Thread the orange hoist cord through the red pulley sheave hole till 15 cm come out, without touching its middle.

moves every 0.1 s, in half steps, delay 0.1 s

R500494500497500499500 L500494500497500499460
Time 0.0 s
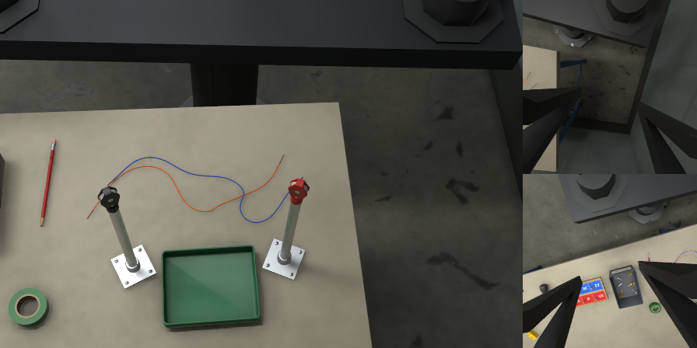C563 R378712429500600501600500500066 L613712429500600501600500500066

L488502495498502501460
L468516485498506501460
L440536474500510500484
L413556466500514500500
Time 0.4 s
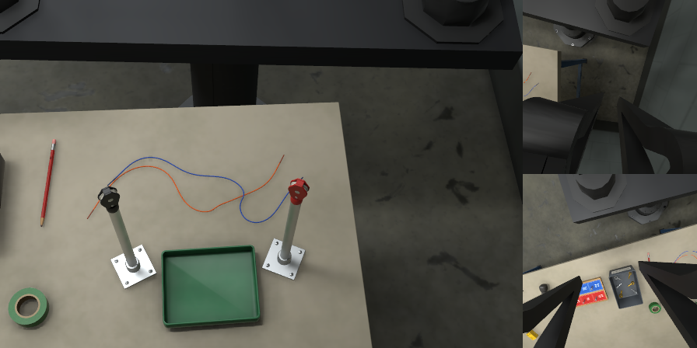C563 R378712429500600501600500500066 L609715427500600501600500498011

L395566461500516500500
L389572458498518501500
L387570459496518502500
L386568457496518502500
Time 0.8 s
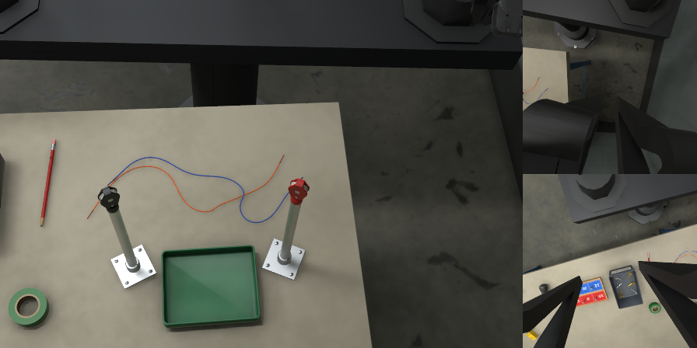C563 R378712429500600501600500500066 L592726421500600501599500489011

L386566457495516503500
L388570456496518502500
L388572456496518502500
L389574453496518502500
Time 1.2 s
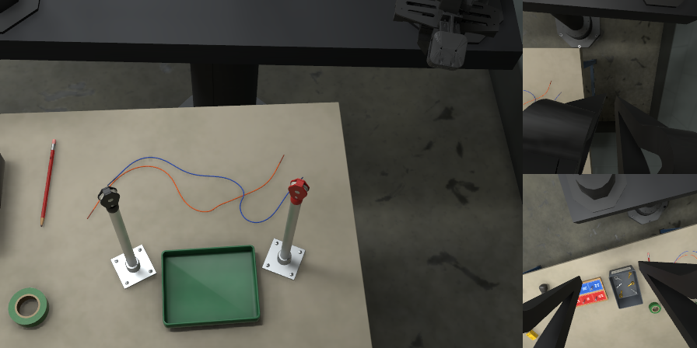C563 R378712429500600501600500500066 L575738415500600501598500480011

L388570452495516503500
L387572450495516503500
L388572452495516503500
L387574454495518503500
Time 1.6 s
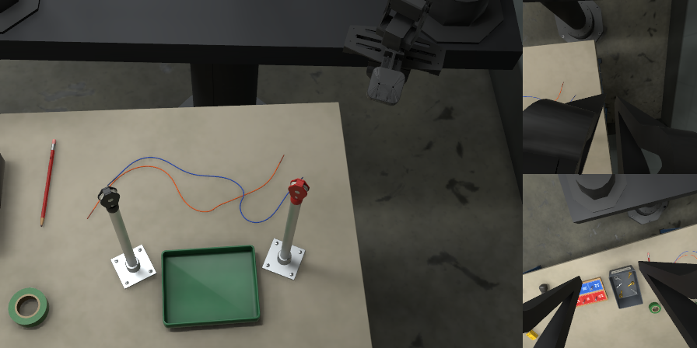C563 R378712429500600501600500500066 L558751408500600500596500471011

L390574455495518503500
L391578457495518503500
L395580457495518503500
L398582458495518503500
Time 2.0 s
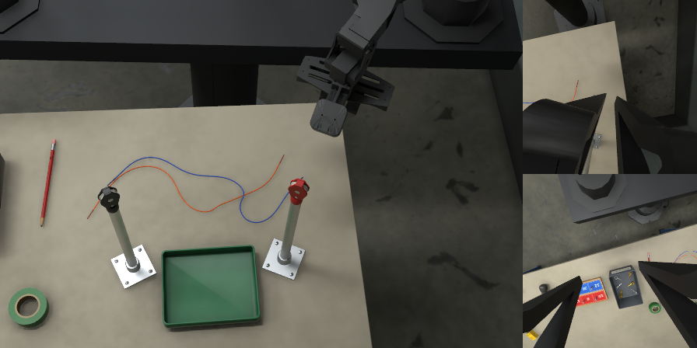C563 R378712429500600501600500500066 L541766402500600500593500462011

L402584458495516503500
L405586459495514503500
L414582463497510504500
L426570470
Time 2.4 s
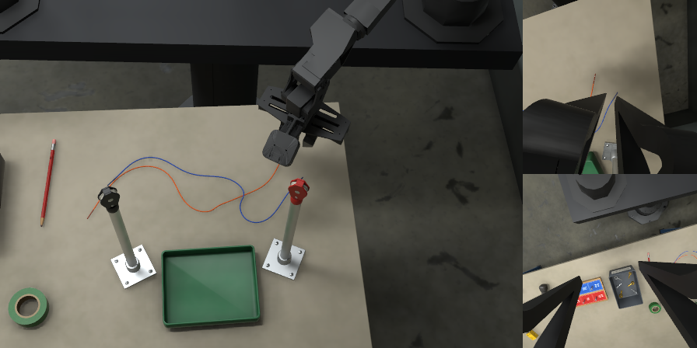C563 R378712429500600501600500500066 L527782397501600500589499455011

L442550478
L455530482
L467512488496500502500
hold
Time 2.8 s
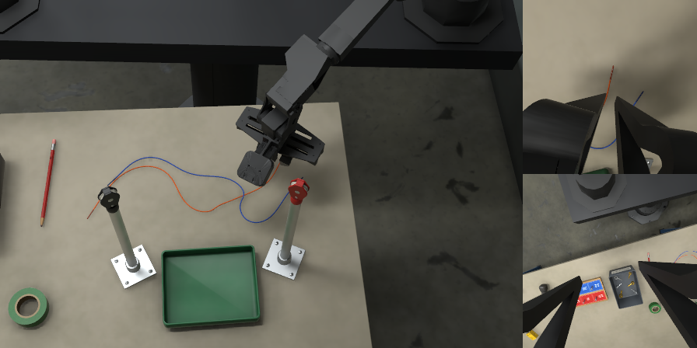C563 R378712429500600501600500500066 L520791395501600500589499454011

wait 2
L493486495
L499494494497498504500
L504504494497496504500
L506514495497494504500
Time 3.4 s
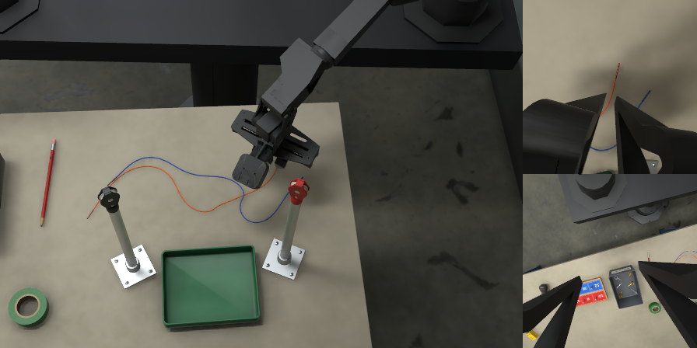C563 R378712429500600501600500500066 L519792395501600500589499454011

L505520493497490504500
L502516495
L500512496497492504500
L498504496
